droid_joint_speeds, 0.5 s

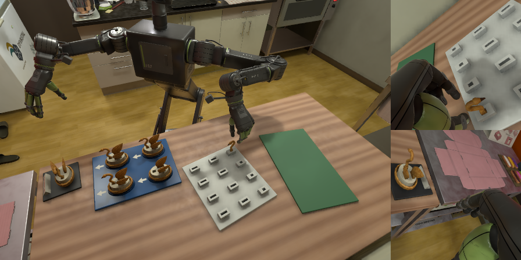R joints 78 57 -52 114 -117 96 -129, 492 -267 198, 1 0 -100, 100 -8 1, 96, tips 15 -12 123, 21 106 124, 4 106 125, -13 107 122, -28 104 102. L joints 122 99 -114 134 55 -93 79, 347 446 107, 0 0 -100, -68 -73 0, 12, tips 15 -28 124, 15 -66 125, 7 -43 73, -10 -40 66, -21 -39 59. Torso joints 370. Base. Camera 912 444 728, -65 -19 -73, -30 95 2

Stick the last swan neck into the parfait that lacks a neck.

[0.00, 0.00, 0.00, 0.00, 0.00, 0.00, 0.00, 0.00, 0.000, 0.000, 0.000, 0.000, 0.000, 0.000, 0.000, 0.000, 0.000, 0.000, 0.000, 0.000, 0.000, 0.000, 0.000, -0.01, 0.02, -0.19, 0.00, -0.13, 0.12, 0.09, 0.87, 0.000, 0.000, 0.000, 0.000, 0.000, 0.000, 0.000, 0.000, 0.000, 0.000, 0.000, 0.000, 0.000, 0.000, 0.000, 0.000, 0.000, 0.000, 0.000]
